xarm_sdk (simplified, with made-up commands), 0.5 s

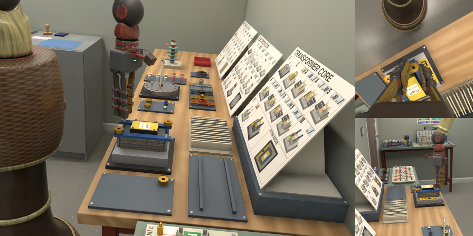R 347 -285 116, -1 0 -100, 78 62 -1, 24. Base. Camera 113 -1156 498, 39 83 -41, 92 -39 9
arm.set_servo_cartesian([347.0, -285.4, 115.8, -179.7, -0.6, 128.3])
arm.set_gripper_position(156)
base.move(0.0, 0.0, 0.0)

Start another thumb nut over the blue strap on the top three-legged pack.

arm.set_servo_cartesian([347.0, -286.0, 108.2, -179.7, -0.6, 122.3])
arm.set_gripper_position(99)
base.move(0.1, 0.1, 0.0)
